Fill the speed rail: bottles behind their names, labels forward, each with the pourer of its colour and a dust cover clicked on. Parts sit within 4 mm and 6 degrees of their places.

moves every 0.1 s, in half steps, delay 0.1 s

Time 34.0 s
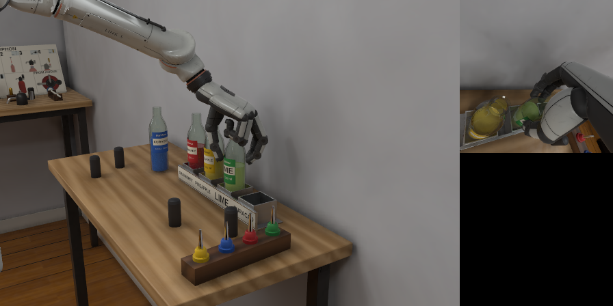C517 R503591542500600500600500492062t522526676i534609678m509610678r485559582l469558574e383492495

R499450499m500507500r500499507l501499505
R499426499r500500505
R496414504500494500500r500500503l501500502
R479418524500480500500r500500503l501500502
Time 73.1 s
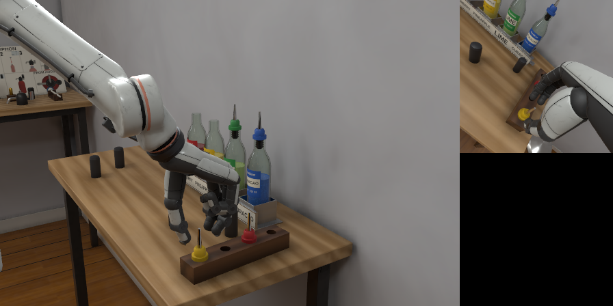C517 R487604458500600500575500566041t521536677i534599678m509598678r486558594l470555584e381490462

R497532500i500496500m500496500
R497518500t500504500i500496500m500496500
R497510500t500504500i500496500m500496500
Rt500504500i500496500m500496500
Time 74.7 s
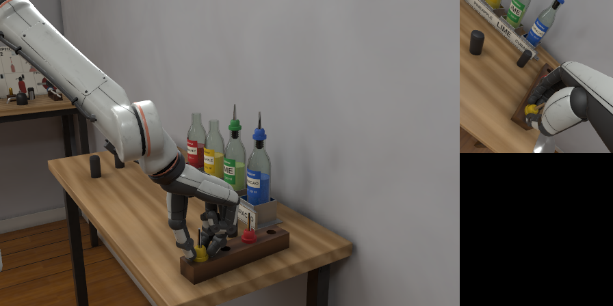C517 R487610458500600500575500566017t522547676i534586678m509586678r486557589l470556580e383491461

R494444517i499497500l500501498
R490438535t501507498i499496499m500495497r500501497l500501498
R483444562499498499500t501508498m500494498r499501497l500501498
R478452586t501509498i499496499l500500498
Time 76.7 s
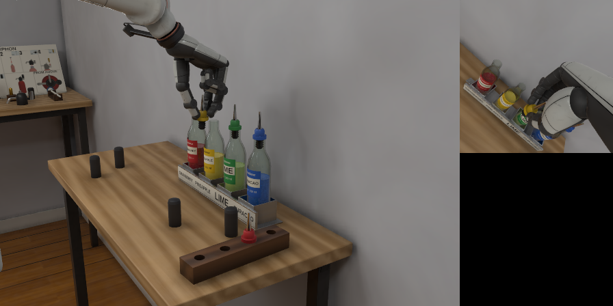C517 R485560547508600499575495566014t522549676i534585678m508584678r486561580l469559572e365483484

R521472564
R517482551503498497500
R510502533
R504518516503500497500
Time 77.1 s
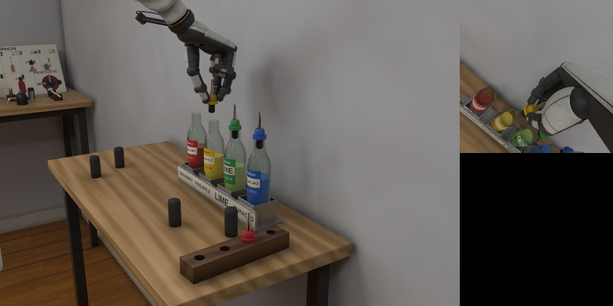C517 R490555561509600499574494567014t522549676i534585678m508584678r486561580l469559572e371486489

R500516506
hold
R499498496
hold
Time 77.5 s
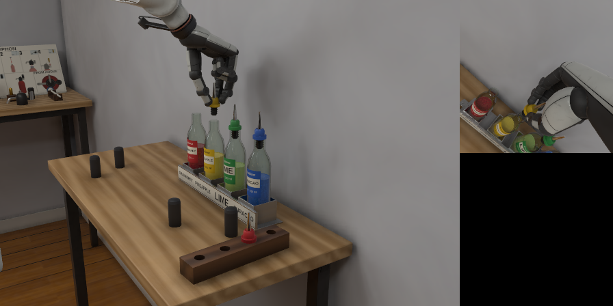C517 R490558563510599500574492567014t522549676i534585678m508584678r486561580l469559572e371486489

hold
R499498499
hold
R497498497
hold
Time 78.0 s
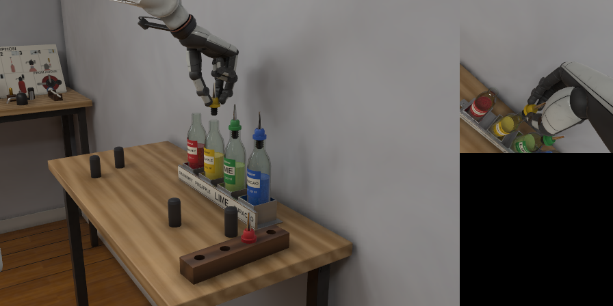C517 R490558562510599500574492567014t522549676i534585678m508584678r486561580l469559572e371486489

hold
hold
R496504496499500496500
R492510491497500491500
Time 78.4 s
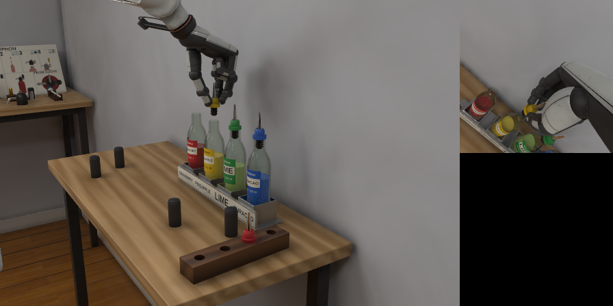C517 R490558562511599500574492567014t522549676i534585678m508584678r486561580l469559572e371486489

R492514491499500493500
R497514494
R500516497
R499518499t500513497i499493498m500491496
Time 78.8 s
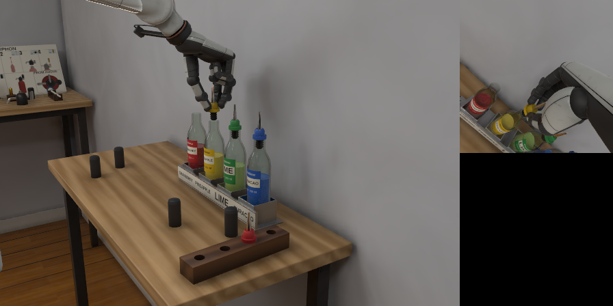C517 R489562561515599499574490567014t522549676i534585678m508584678r486561580l469559572e368485488

R499516499
R499514499
R499514499
R497516497
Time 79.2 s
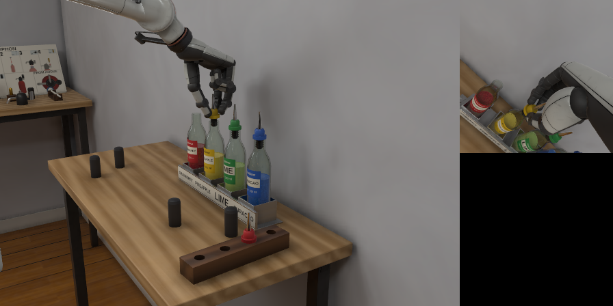C517 R490566561515599499574490567014t521548677i534584678m508584678r486561580l469559572e369485489

R497518497
R497520497
R497528497
R499536499
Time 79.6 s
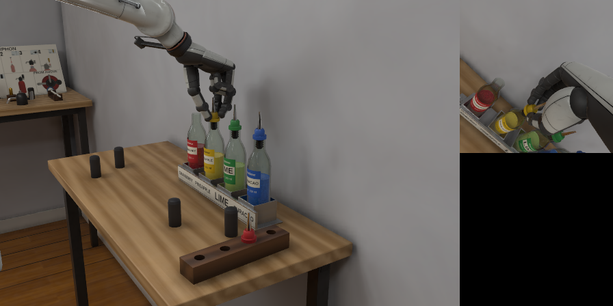C517 R490568561516599499574489567014t521549677i534584678m508584678r486561580l469559572e369485489

R499536499t502514496m500493497
hold
hold
R499522499
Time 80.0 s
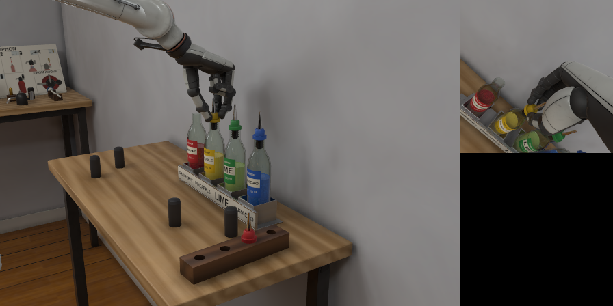C517 R490568561516599500574488567014t520549676i534584678m508585678r486561580l469559572e369485489

R499510499499500501500
R500502497500500500500
R500496497
R500494497
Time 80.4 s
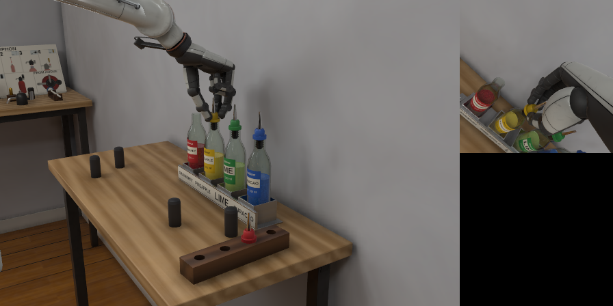C517 R490568561515599499574489567014t521550676i534585678m508585678r486561580l469559572e369485489

R499494499501500499500
hold
hold
R499496499t501510497i498495498m500494497
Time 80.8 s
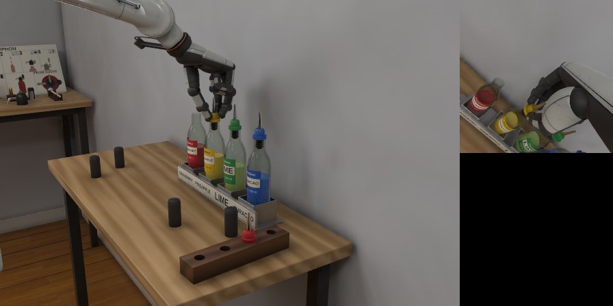C517 R490568561516599499574489566014t521550676i534585678m508585678r486561580l469559572e369485489

R499498499t500503499i499498499m500498499
Rt500499500i500501500m500501500
Rt500499500m500501500
Rt500498500i500502500m500502500
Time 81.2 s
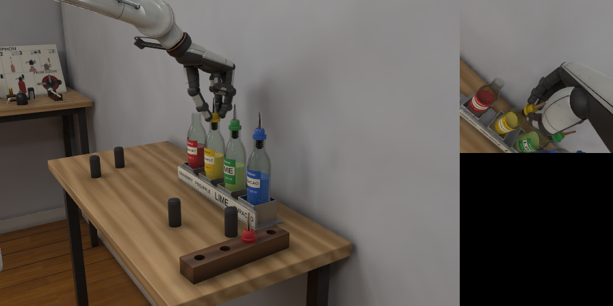C517 R490568561516599500574488566017t521548676i534587678m508586679r486561580l469559572e369485489

Rt500497500i500502500m500503500
Rt500494500i500506500m500506500r500499502l500499502
R497496497t501488500i500510500m500510500r500496504l501498505
R497476497t501485501i500513500m500513500r500497508
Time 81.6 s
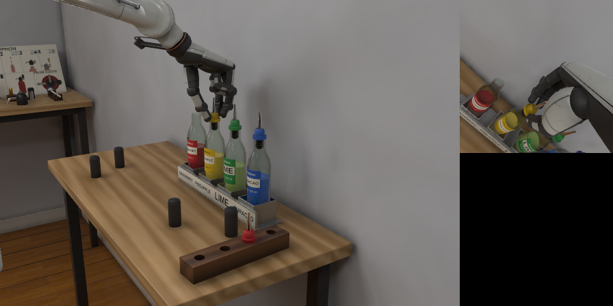C517 R490568561516599500574488566025t520544676i534591678m508590678r486560581l469558574e369485489

R500452497t501489500r500499506l501498508
R499426496i499505500r500500504
R496418487499500501500r500500503l501499506
R485432459500500503500r500500503l501500503
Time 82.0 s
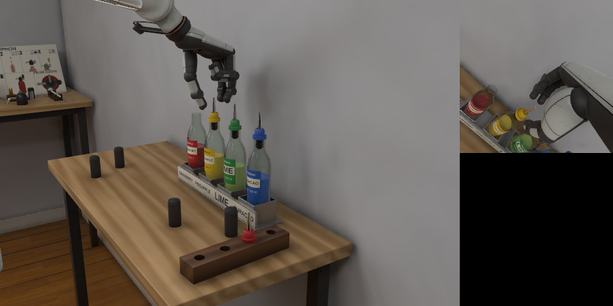C517 R489554560516599499574489567049t521531676i534602678m509602679r486557589l469556582e367484487

R474460428501500504500r500500503
R472500409500500506500r500500503
R479530405500500506500r500500503
R496548405500500506500
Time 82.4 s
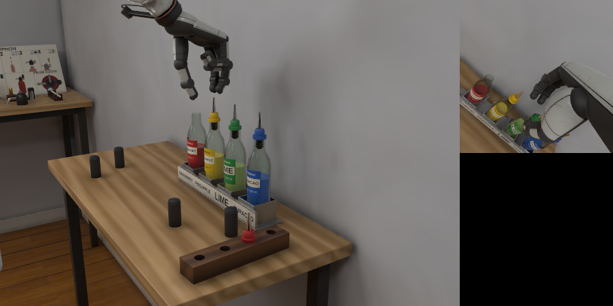C517 R484552542513599500574490567050t521531676i533602678m508602679r486557592l470556584e358482481

R512550404499500507500
R522550405499500507500
R529550407499500507500
R533550408
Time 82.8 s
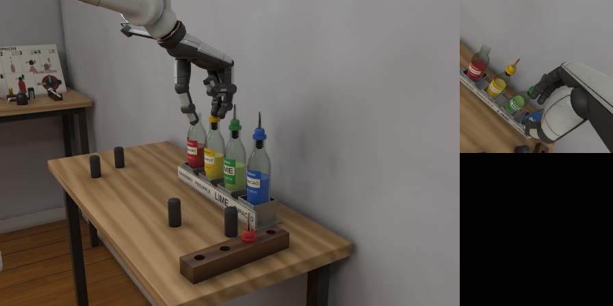C517 R489563522509600500574493567050t522531676i533602678m508602679r486557593l470556584e362482479

R537550410500502506500
R539548414500502506500
R540548413497500506500
R542550411499500504500
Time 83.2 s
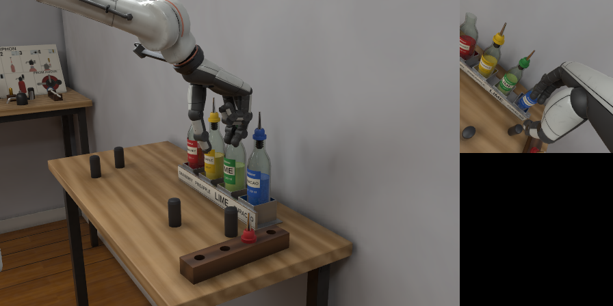C517 R498574502504600500574497567050t522531676i533602678m508602679r486557593l470556584e374486475

R542548414500500503500
R540546415499500504500
R537540424
R530538437499502501500
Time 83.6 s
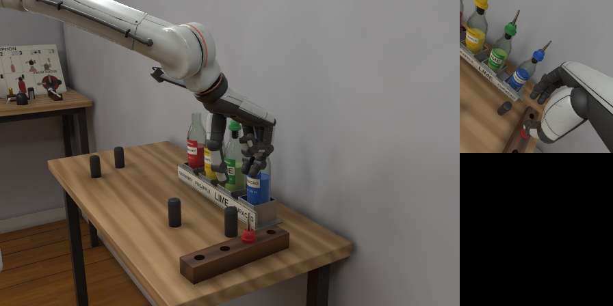C517 R507585484501600500574499567050t522531676i533602678m508602679r486557593l470556584e387492470

R523538449
R514538466
R506536483500500500500
R500520494
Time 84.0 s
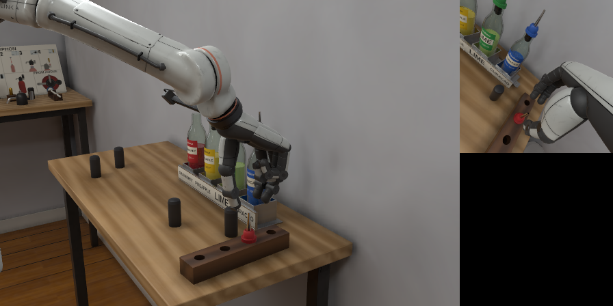C517 R511594476500600501575500567050t522531676i533602678m508602679r486557593l470556584e393496466

R499506499
hold
hold
hold
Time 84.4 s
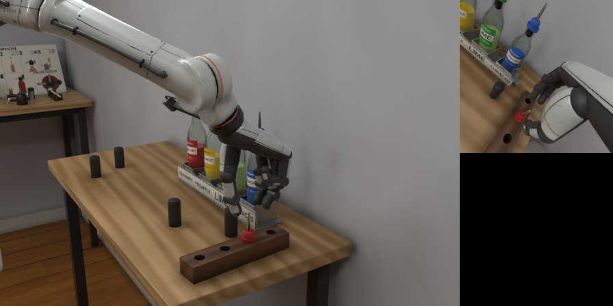C517 R511595475500600500575500567050t522531676i533602678m508602679r486557593l470556584e394497466

hold
R497496503
hold
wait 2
R494518500t500504500i500495500m500494499
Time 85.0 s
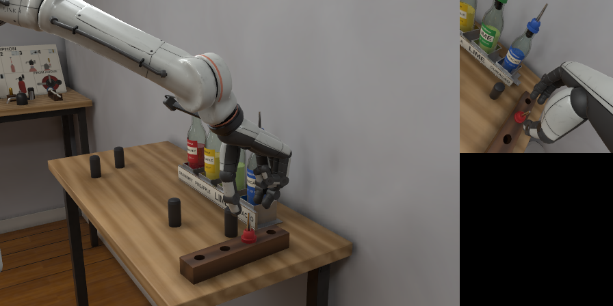C517 R511594476500600500575500567050t522531676i533602678m508602679r486557593l470556584e394497466

R494540500
R494552500i500495500m500494500
R496552499t500503500i500495500m500495500
R496544499t500503500i500495500m500495500
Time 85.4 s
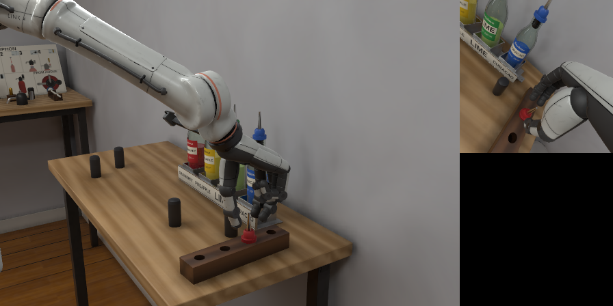C517 R511605476500600500575500567039t522535676i533596678m508595678r486557593l470556584e396499466

R496532501t500503500i500495500m500495500
R497518500t500503500i500494500m501495500
R497508500t499504500i500495500m501495500
R497502500i500494500m500495500
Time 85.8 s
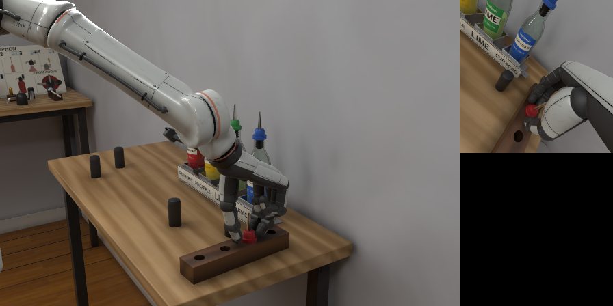C517 R511610476500600500575500567030t522538676i533590678m509589678r486557593l470556584e398500465

Rt500504500i500494500m500495500
Rt500504500i500494500m500501500
Rt500504501i500499500
Rt500504500
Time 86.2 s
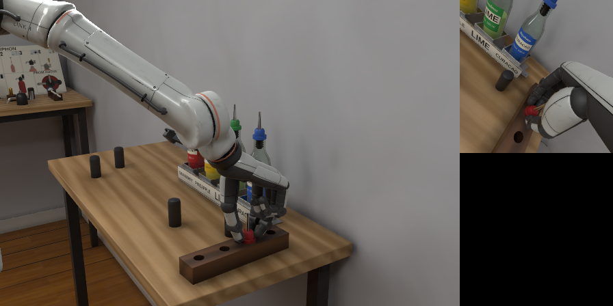C517 R511610476500600500575500567021t521543677i534584679m509587678r486557593l470556584e398500465

Rt500502500i500497499m500498500
Rt500504498i499494498m500495499r500500498l500500498
Ri499493498r500500496l500500496
Rt501506498i499494499m500496499r500500496l501500496
